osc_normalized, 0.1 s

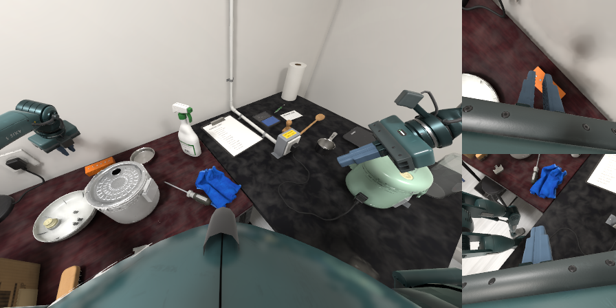R 336 -287 296, 11 70 -71, 99 -17 -1, 0. L 554 615 145, 17 39 -91, 91 -42 -1, 13. Base. Head -2 47. Camera 109 -3 580, 68 -3 -74, -4 -100 0

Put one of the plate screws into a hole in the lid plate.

[0.000, 0.000, 0.000, 0.000, 0.000, 0.000, 0.94, 0.003, 0.001, -0.090, 0.000, 0.000, 0.000, 0.76, 0.000, 0.000, 0.000, 0.000, 0.000]
